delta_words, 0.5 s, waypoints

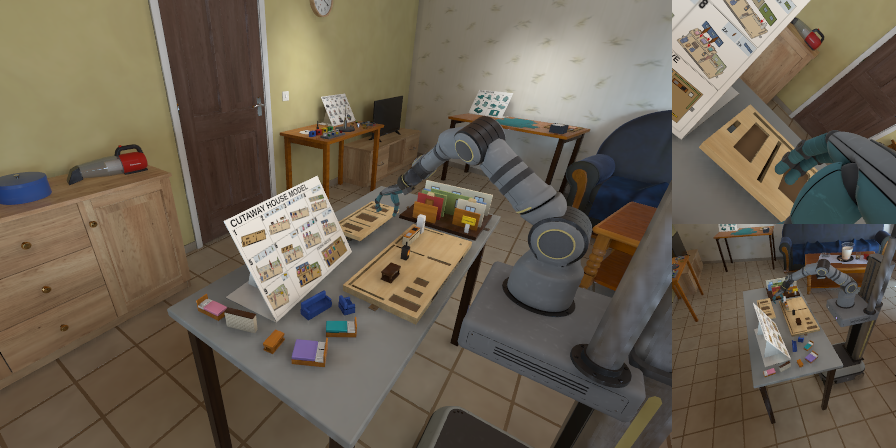R 193 509 1096, -3 100 0, -78 -3 63, 50, tips 12 8 104, 20 70 106, 5 70 105. Base. Camera 637, 1 46 89, 100 -2 0

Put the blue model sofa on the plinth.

R left 159 near 165 cw 4 tipright 1 open 1t500499500i500500500m500500500 B500500500
